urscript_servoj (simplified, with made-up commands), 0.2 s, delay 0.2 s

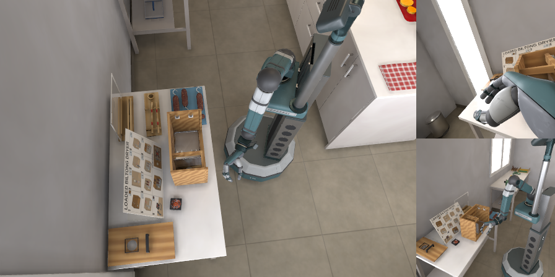R joints -75 49 123 -66 68, 172 579 1000, -36 82 -45, 88 46 11, 27, tips 15 26 124, 21 68 126, 4 68 125. Torso joints 736. Base. Camera 221 1010 2426, 8 -39 -92, -97 -23 1
servoj([-1.3173, 0.8547, 2.1553, -1.1452, 1.1875])
rq_move(184)
set_thumb([0.015, 0.026, 0.124])
set_index([0.021, 0.068, 0.126])
set_middle([0.004, 0.068, 0.125])
set_torso([0.736])
set_base([0.000, 0.000, 0.0000])

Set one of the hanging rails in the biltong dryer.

servoj([-1.2141, 0.5335, 2.2831, -0.8855, 1.0765])
set_base([0.000, 0.000, -0.0002])
